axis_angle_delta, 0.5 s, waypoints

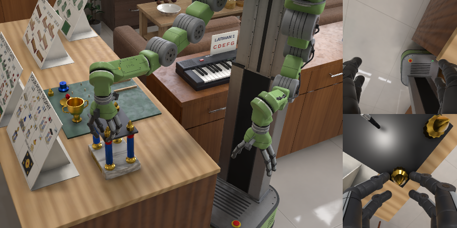R 688 -207 974, 0 0 -100, -23 97 0, 32, tips 18 -24 147, 18 24 147, -18 24 147, -18 -23 146. L 384 252 908, 0 0 -100, 0 -100 0, 126, tips 18 74 147, 18 -74 147, -18 -74 147, -18 74 147. Base. Camera 1532 731 1956, -65 -49 -58, -63 78 4

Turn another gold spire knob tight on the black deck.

right position: -1.4 1.3 0.0; rotation: 0.00 0.00 1.00 66.9; thumb: 0.0 0.0 0.0; index: 0.0 0.0 0.0; middle: 0.0 0.0 -0.1; ring: 0.0 0.0 0.0
left position: 0.0 0.0 0.0
base: 0.0 0.0 0.0
